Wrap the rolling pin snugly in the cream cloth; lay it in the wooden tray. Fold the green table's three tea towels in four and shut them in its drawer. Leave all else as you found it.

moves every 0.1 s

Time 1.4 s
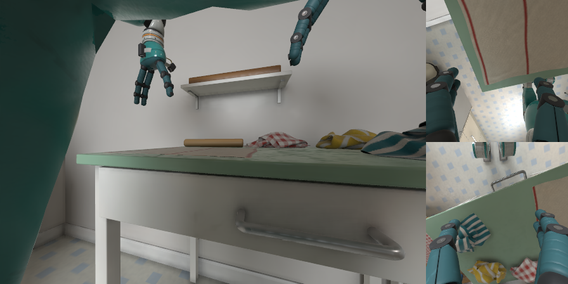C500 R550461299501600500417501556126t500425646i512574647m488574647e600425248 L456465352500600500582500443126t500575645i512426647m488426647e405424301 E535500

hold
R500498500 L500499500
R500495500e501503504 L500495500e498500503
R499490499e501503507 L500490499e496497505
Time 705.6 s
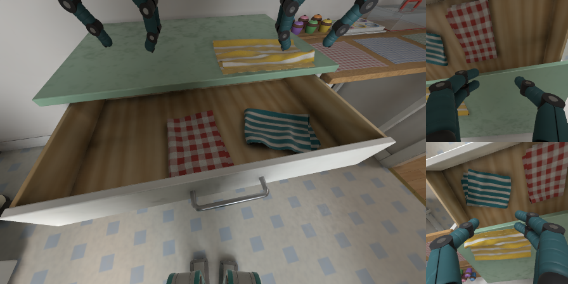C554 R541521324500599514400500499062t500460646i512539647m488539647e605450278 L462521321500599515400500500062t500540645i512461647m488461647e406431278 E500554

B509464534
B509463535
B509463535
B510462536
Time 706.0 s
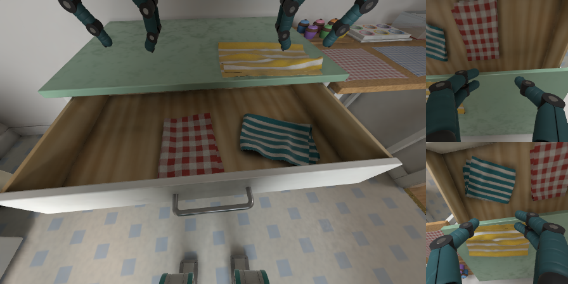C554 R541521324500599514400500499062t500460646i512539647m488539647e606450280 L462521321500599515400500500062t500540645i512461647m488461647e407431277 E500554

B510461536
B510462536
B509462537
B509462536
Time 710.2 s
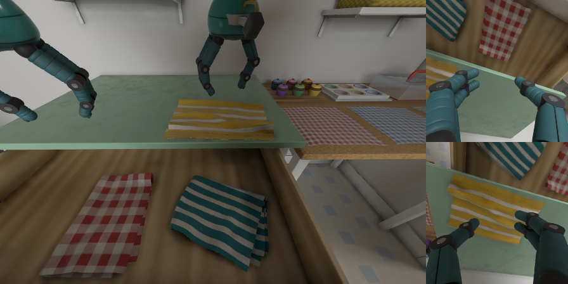C541 R506526333496599514405500468062t500460646i512539647m488539647e582455308 L438526301495599514406500467062t500540645i512461647m488461647e397436240 E480541

R499506530499507500500 L531505519500505500500
R498507530499507500500 L530506520500505500500
R498506529499508500500 L530505519500505500500e524506521
R499507528499508500500 L530505518500505500500e525505520
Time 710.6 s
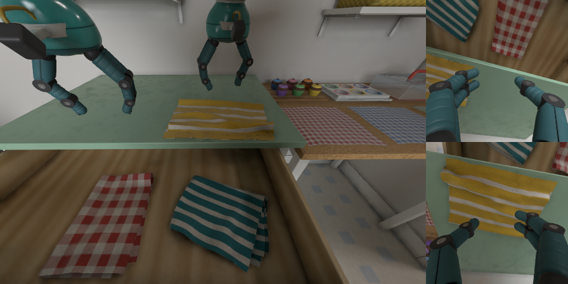C541 R505529346497599511402500479062t500460646i512539647m488539647e576458309 L451528310496599513403500474062t500540645i512461647m488461647e407440250 E480541

R499507529499507500500 L530504519501505500500e525507518
R498507528499507500500 L530505519501505500500e525510517
R498506525500506499500 L530506518500505500500e527511516
R499509520500505499500 L531509517500505500500e528513516
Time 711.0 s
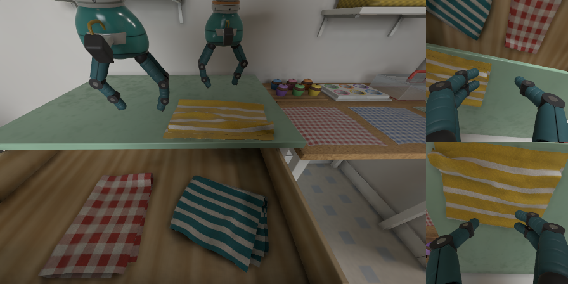C541 R505532357499600510401500488062t500460646i512539647m488539647e568462310 L464531318497599513402499482062t500540645i512461647m488461647e418444258 E480541

R500508518501504500500 L531508518501505500500e528512514
R500509518501504500500 L532509518501505500500e529514513
R499508519500505500500 L531508517501505500500e530514512
R498508519500505500500 L531508517501505500500e532515510
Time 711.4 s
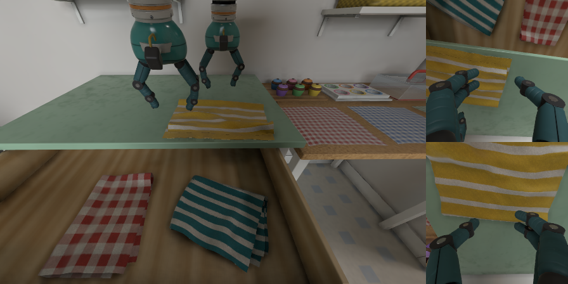C541 R504536365500600509400500496062t500460646i512539647m488539647e560465310 L478535326498599514401500489062t500540645i512461647m488461647e432450265 E480541

R498508518501504500500 L531508518501505500500e534516509
R499508517501504500500 L531508517501505500500e535517507
R500510512500504500500 L528511513500505500500e531517504
R499510506 L524512509501504499500
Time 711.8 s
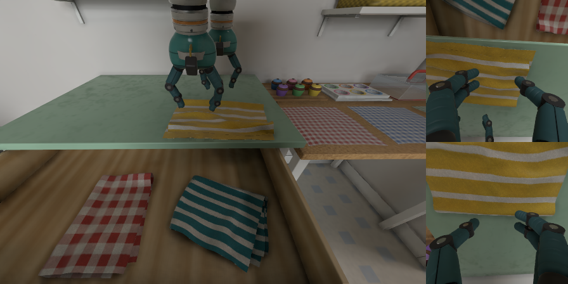C541 R504540371500600509400500501062t500460646i512539647m488539647e551469309 L490539333499599514400500497062t500540645i512461647m488461647e447458268 E480541

R500511502501502501500 L522513507501503499500
R500510502501502501500 L522512507501504499500
R501511503500502501500 L523512507500504499500
R499511502 L521511507500503499500
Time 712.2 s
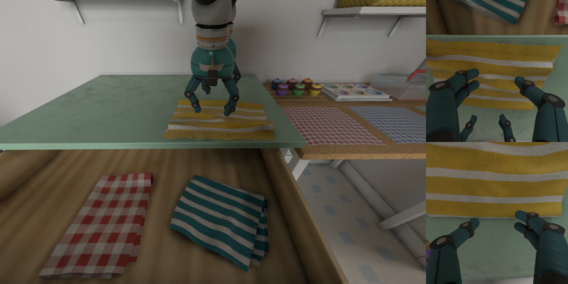C541 R504545372499600510400498504062t500460646i512539647m488539647e549472308 L500545336502599515400502502062t500540645i512461647m488461647e458466268 E480541

R499506501 L512507504
L504502502
hold
hold
hold
